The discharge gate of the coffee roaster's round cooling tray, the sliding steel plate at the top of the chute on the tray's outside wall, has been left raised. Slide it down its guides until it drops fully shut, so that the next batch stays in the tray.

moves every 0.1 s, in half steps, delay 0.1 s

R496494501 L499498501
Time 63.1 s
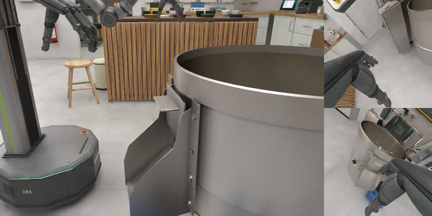C522 R437527434499600500600501503114t518487647i525624648m505625649r485625645l467623622e348422402 L512520645500600500400500498114t518513647i525376648m505376649r485375645l467377622e420516664

R501496499
R508500497500500497500
R518504496
R528508494500498494500
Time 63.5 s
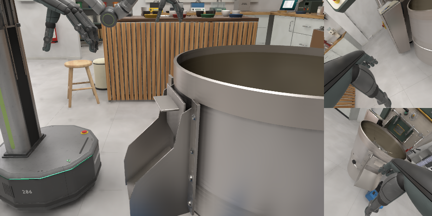C522 R438527433500600500600500503114t518487647i525624648m505625649r485625645l467623622e347425402 L512520645500600500400500498114t518513647i525376648m505376649r485375645l467377622e421516663

R541514493500498494500
R556522491500496492500
R573532488501496490500 L497500503
R589540486500496489500
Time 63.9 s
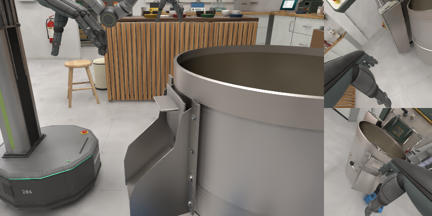C522 R445530431503600500600497504114t518487647i525624648m505625649r485625645l467623622e342444401 L512520645500600500400500498114t518513647i525376648m505376649r485375645l467377622e421516663

R599550485501494487500
R606558483500494486500
R609568483500494486500
R607576482498494484500
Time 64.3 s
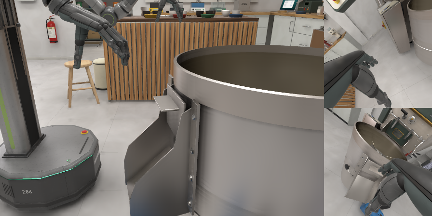C522 R462538428509600501599491507114t518487647i525624648m505625649r485625645l467623622e346474407 L512520645500600500400500498114t518513647i525376648m505376649r485375645l467377622e420516663

R599580485498494484500
R588582488500496486500
R571578491498496487500
R552570492498498490500
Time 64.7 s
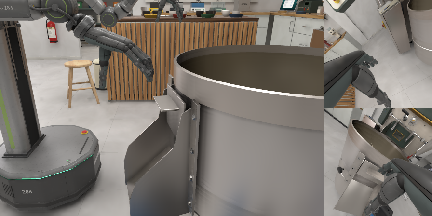C522 R478551426516599503598484510114t518487647i525624648m505625649r485625645l467623622e358496418 L512520645500600500400500498114t518513647i525376648m505376649r485375645l467377622e420517663

R534556497
R520540497497500494500
R511522500499500496500
hold
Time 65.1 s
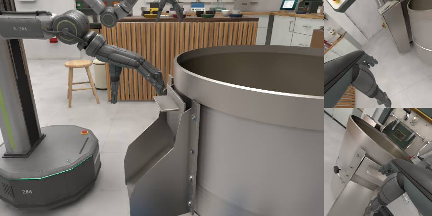C522 R485560425520598503597480511114t518487647i525624648m505625649r485625645l467623622e364506425 L512520645500600500400500498114t518513647i525376648m505376649r485375645l467377622e420517663

R500502500
hold
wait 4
R496494501
hold
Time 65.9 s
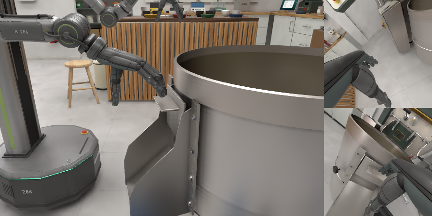C522 R485561425521598502597479511114t518487647i525624648m505625649r485625645l467623622e365507426 L512520645500600500400500498114t518513647i525376648m505376649r485375645l467377622e420517663

R496494501
hold
hold
R503506503
R506518503
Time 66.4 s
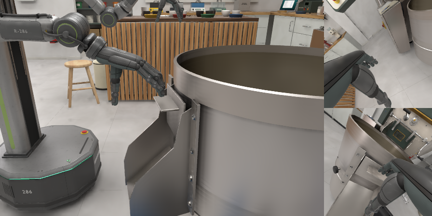C522 R485561425521598502597479511114t518487647i525624648m505625649r485625645l467623622e364506426 L512520645500600500400500498114t518513647i525376648m505376649r485375645l467377622e420517663

R507528504
R507534504
R506540503
R503546503
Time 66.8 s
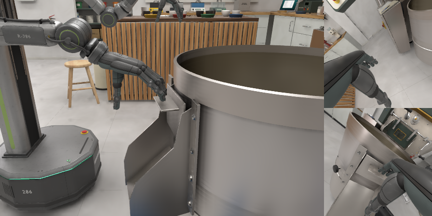C522 R486565425521598502597479511114t518487647i525624648m505625649r485625645l467623622e366509428 L512520645500600500400500498114t518513647i525376648m505376649r485375645l467377622e420517663

R500556503
R499568501 L499498501
R499576501
R496576501
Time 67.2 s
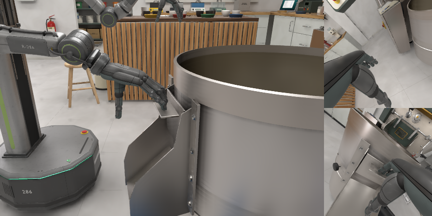C522 R487573425522598502597478511114t518487647i525624648m505625649r485625645l467623622e368513432 L512520645500600500400500498114t518513647i525376648m505376649r485375645l467377622e420517663

R496570501
R496562501m500499501
R497552503m500498501
R497544503
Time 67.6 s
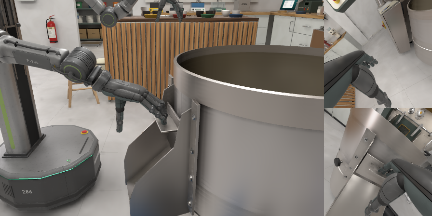C522 R487584425522598503597478511114t518487647i525624648m505626649r485625645l467623622e370517437 L512520645500600500400500498114t518513647i525376648m505376649r485375645l467377622e421516663

R499536501
R499528501m501498501
R497518500
R496510501m501497501
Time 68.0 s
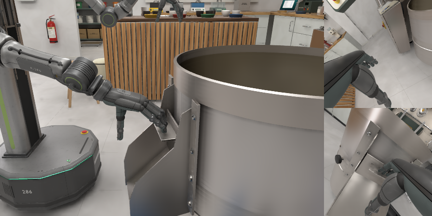C522 R487590425522598502597478511114t518487647i525624648m505626649r485625645l467623622e372519440 L512520645500600500400500498114t518513647i525376648m505376649r485375645l467377622e421516663

Rm500497501
hold
hold
R496492501
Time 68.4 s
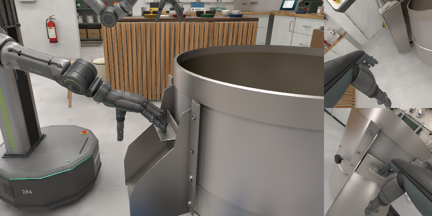C522 R487591425523597502597477511114t518487647i525624648m505626649r485625645l467623622e372520440 L512520645500600500400500498114t518513647i525376648m505376649r485375645l467377622e421516663

R493474499m501496501
R486440492
R474408483m500498500
R453392474m499502499
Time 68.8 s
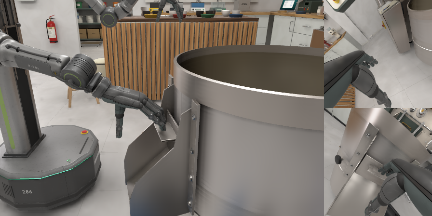C522 R486586425521598502597479511114t518487647i525624648m505622650r485625645l467623622e371518438 L512520645500600500400500498114t518513647i525376648m505376649r485375645l467377622e421516663

R439394465
R433408463
R437426464
R449446472
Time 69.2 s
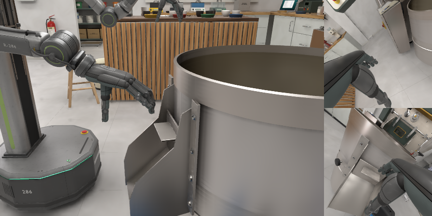C522 R477570419521598502597479511114t518487647i525624648m504624649r485625645l467623622e360509427 L512519645500600500400500498114t518513647i525376648m505376649r485375645l467377622e421516663

R463464481
R477478489
hold
hold
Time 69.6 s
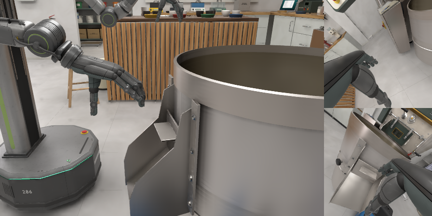C522 R471565416521598502597479511114t518487647i525624648m504624649r485625645l467623622e353501421 L512520645500600500400500498114t518513647i525376648m505376649r485375645l467377622e421516663

hold
hold
hold
hold
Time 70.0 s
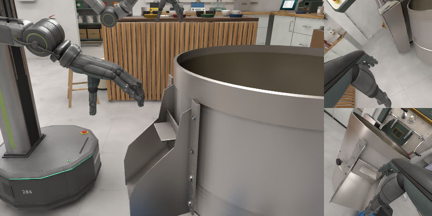C522 R471565415521598502597479511114t518487647i525624648m504624649r485625645l467623622e353501420 L512520645500600500400500498114t518513647i525376648m505376649r485375645l467377622e421516663

hold
hold
hold
hold
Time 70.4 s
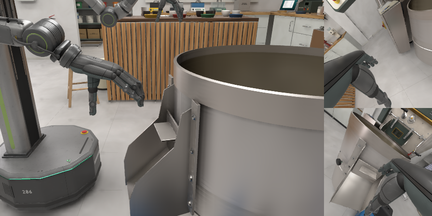C522 R471565415521598502597479511114t518487647i525624648m504624649r485625645l467623622e353501420 L512520645500600500400500498114t518513647i525376648m505376649r485375645l467377622e421516663

done
